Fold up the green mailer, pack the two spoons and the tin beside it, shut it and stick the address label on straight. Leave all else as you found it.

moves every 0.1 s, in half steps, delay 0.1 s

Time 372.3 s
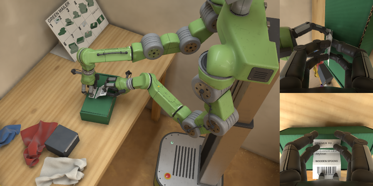C552 R438801489495600501519500598035t519475647i518526647m482525647r482475647e517733502 L459794486415549521548587492000t518514641i518502635m482500636r482511641e565770418

Lt500507502i500490506m500492505r500503502
Lt500508502i500488505m500490505r500507503
R504514501 Lt501500500i500499500m500500501r500498499
R504518501 Li500504498m500504498r500495498
R504520501 L502500501t500501500i500498501m500498501r500501500
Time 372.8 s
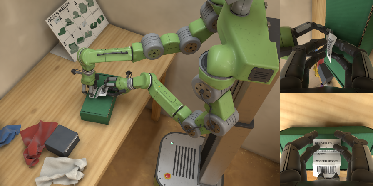C552 R438801489495600501519500598035t519475647i518526647m482525646r482475647e517733502 L459793486415549521548587492011t518521645i518493643m482493643r482516645e565770418

Rr500498501 L508498500t500501501i500498503m500498502r500500501
L513498499t500502502i500496504m500496504r500502502
Rm500498501 L513498499i500499502m500499502
L511498499r500498499
Lt500498500i500501500m500501500r500496499
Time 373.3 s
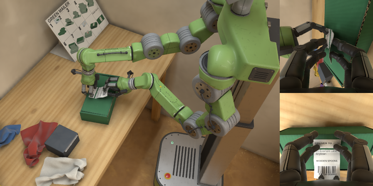C552 R438801489495600501519500598035t519475647i518526647m482525646r482475646e517733502 L461793486415549521548587492011t518520646i518493645m482492645r482517646e566770417

Lr500496499
Lm500500501r500497499
Li500500501
L508498500t500499499r500499499
L515498498t500501500i500500499m500500499r500501500
